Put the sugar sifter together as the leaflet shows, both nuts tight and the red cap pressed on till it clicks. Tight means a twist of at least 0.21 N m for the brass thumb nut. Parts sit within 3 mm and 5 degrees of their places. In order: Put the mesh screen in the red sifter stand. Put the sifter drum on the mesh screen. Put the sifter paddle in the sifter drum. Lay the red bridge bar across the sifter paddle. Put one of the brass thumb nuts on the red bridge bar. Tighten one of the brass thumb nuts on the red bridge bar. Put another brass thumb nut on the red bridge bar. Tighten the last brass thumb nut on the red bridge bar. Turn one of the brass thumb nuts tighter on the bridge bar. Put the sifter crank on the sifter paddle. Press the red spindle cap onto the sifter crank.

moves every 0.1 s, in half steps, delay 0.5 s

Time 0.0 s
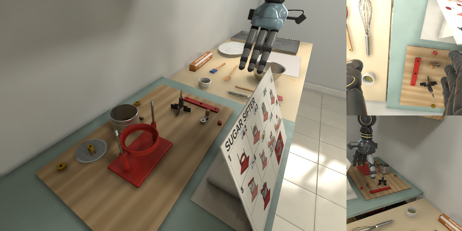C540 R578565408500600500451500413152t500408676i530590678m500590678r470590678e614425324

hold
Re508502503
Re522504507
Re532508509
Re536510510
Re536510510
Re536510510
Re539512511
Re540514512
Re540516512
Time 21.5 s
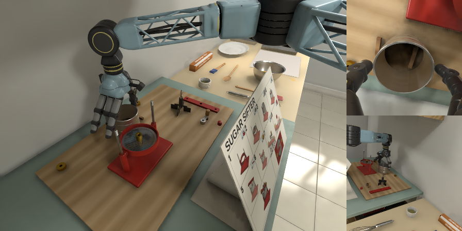C540 R452609377500600501463501407119t500427676i530625656m500569678r470625656e567525372

Rt500504500m500495500
Rt500504500m500501500
Rt500502500i500499501m500495500r500499501
Rt500508501i500494505m500485500r500494505
Rt500514501i500493506m500474499r500493506
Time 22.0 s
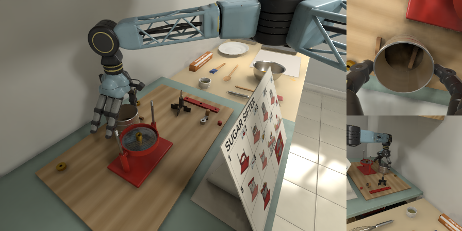C540 R452609377500600501463501407108t500431676i530625656m500562678r470625656e567525372

Rt500517500i500493506m500474498r500493506
Rt500519500i500492506m500473498r500492506
Ri500492506r500492506
Ri500492506r500492506
Ri500492505r500492505
R500490500i500492505r500492505
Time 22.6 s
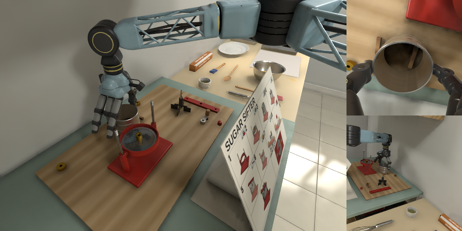C540 R452609377500600501463501407102t500433676i530619662m500559678r470619662e567525372

R500474500i500492505r500492505
R500458500500490500500i500492504r500492504
R500450500500472500500e506482500
R500444494500456500500
R502440487500446500500i500496502r500496502
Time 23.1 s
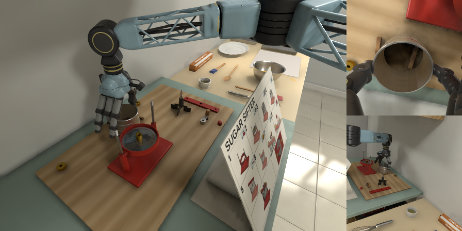C540 R452609377500600501463501407102t500434676i530608670m500559678r470608670e567525372

R505436479500442500500e508472500
R510438469500440500500e513478502
R513448461500440500500e513476502
R515452454500440500500e513476502
R515460448499440499500e511480501
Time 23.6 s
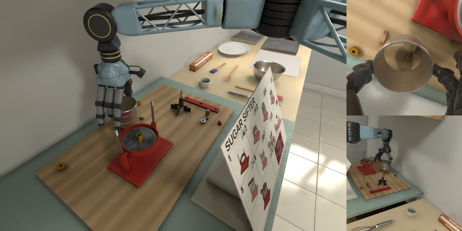C540 R452596376499600501491501400102t500434676i530598675m500559678r470598675e569518372

R516470443499440499500e508486500
R516482437499440499500e510494502
R516488434500440500500e508502503
R517494441500446500500e508504503
R517500450499458499500
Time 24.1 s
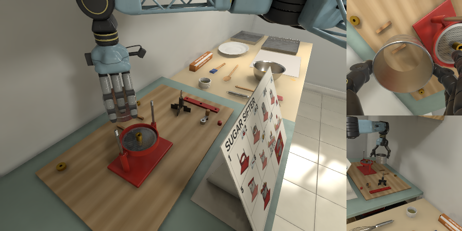C540 R455583366498600501541501409102t500434676i530595676m500559678r470595676e572513373

R512500465499474499500
hold
hold
hold
R518500490497500500500
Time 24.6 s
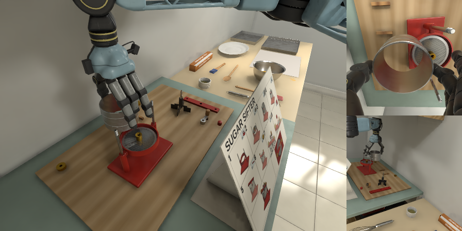C540 R460580349499600500583501444102t500434676i530595676m500559678r470595676e575511373

R534500478e526502508
R547500471499500499500e533504510
R548500470e532500509
R545502473497500497500e531496507
R537500478e524498505
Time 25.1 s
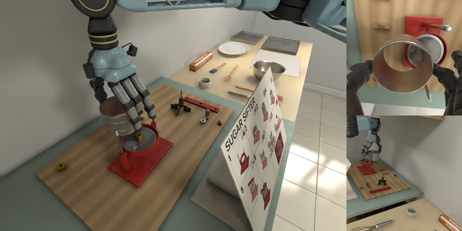C540 R462580347499600499586500448102t500434676i530595676m500559678r470595676e576511374

R521508487
R506516495
R500524500
R500526500
R500524500
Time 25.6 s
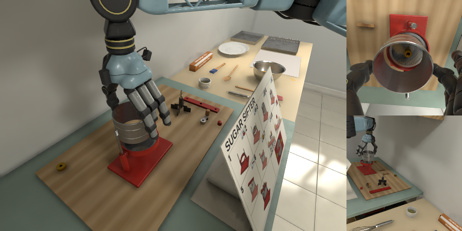C540 R473580340500600498586499448102t500434676i530595676m500559678r470595676e584511376

R500518500e499516501
R500510500
hold
hold
R500500500t500509501m500486500
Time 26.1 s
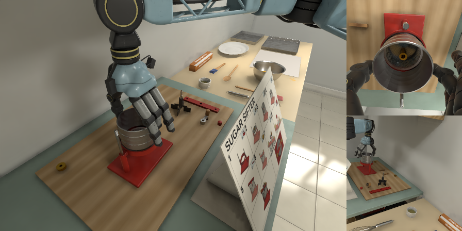C540 R474586339500600498586498448102t500434676i530595676m500559678r470595676e584513376

Rt500501500m500500501
Rt500499500m500501500
hold
Rt500499500m500500499
Rt500499500
Rt500495501i500502499m500505500r500502499
Rt500487501i500515492m500513500r500515492
Rt500487500i500522487m500515500r500522487
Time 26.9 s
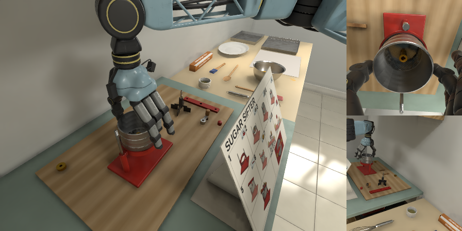C540 R474587339500600498586499448106t500432676i530595676m500562678r470595676e584515376

Ri500522486m500509500r500522486
Rt500497499i500513490
Ri500508493r500508493
Rt500501500i500505495r500505495
Rt500502500
Rt500503500i500502498
Rt500503500
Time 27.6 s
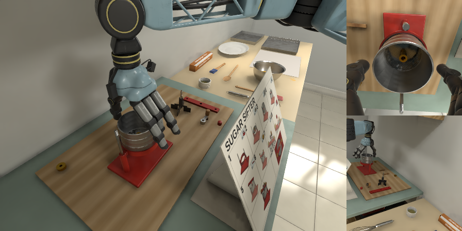C540 R474587339500600498586499448133t500419676i530615665m500575678r470615665e584515376

hold
Ri500501500r500501500
hold
R500486500t500502500m500497500
R500460500t500506500m500493500
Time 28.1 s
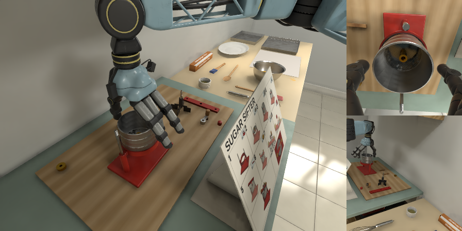C540 R474587339500600498586499448131t500421676i530624657m500576678r470624657e584515376

R504440504500502500500t500509500m500490500e509468498
R511432512500506500500t500510500m500489500e514466498
R524440535500520500500t500508500m500489500e534468502
R541452560500538500500t500506500m500489500e555470504
R552472582500550500500t500506500m500489500e568478506
R556494592501556499500t500507500m500489500e573486507
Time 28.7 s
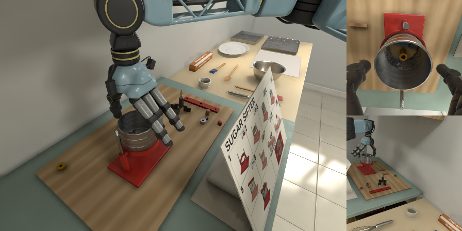C540 R474584339500600498586499448125t500424676i530625657m500573678r470625657e584512376

R553512595501556499500t500508500m500489500e568498506
R552524593501556499500t500509500m500488500e562508506
R550530595500556500500t500509500m500488500e558508504
R549538593501556499500t500509500m500488500e551508503
R548544592501556499500t500508500m500488500e545514502
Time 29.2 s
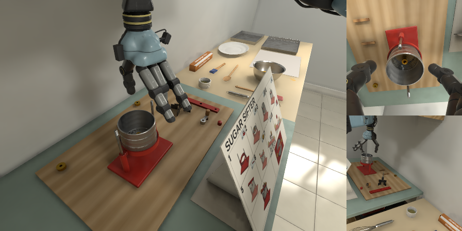C540 R483570353499600498567499425095t500436676i530625657m500554678r470625657e599504377

R543546590501556499500t500509500m500494500e540518502
R544546590503556500500t500511500m500495500e537518502
R544546587503554500500t500512500m500496500e531518502
R538542578501548499500t500512500e525518501
R529534562501536499500t500512500e517514501
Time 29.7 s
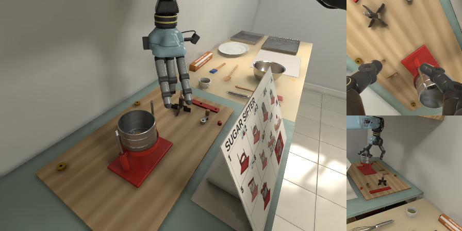C540 R497578378500600499520499402066t500448676i530625657m500537678r470625657e614507378

R518522541503522500500t500504499i500499501m500493499r500499501e511510501
R508510517503510500500t500502499i500500499m500499500r500499500
Rt500503500m500501500r500500499
Rr500501499
Rt500503500i500503497
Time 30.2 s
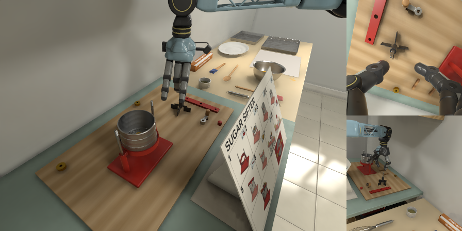C540 R507589399500600499476499403045t500461676i530625657m500529678r470625657e621511378

R500514500i500503497
R497538500i500503497
R496558498e491534505
R496564498499498501500i500503497e494542505
R499560499i500503497e496536504
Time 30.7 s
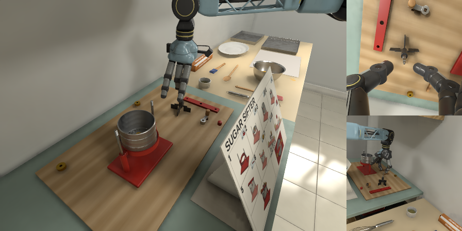C540 R509592404500600500466500406037t500468676i530620661m500528678r470625656e622512379

R500548500i500503497e501524501
R500528500i500503497e499514501
Re503506500
R500502500i500505496
Ri500506495
